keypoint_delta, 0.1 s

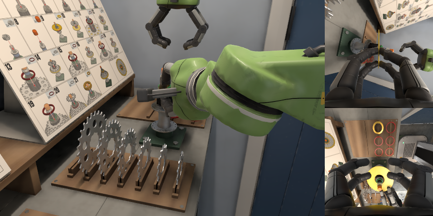R 36 123 627, 0 100 0, 97 0 -25, 37, tips 18 -26 130, 18 26 131, -18 26 131, -18 -26 131. L 23 172 472, -25 34 91, -9 -94 32, 0, tips 18 5 146, 18 -6 145, -18 -6 145, -18 6 145. Base. Camera 300, 1 41 91, 100 -2 0

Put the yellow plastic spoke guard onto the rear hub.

R500500500t500500500i500500500m500500500r500500500 L500516500500502500500501500t500479488i500529482m500529482r500473484 B500500500
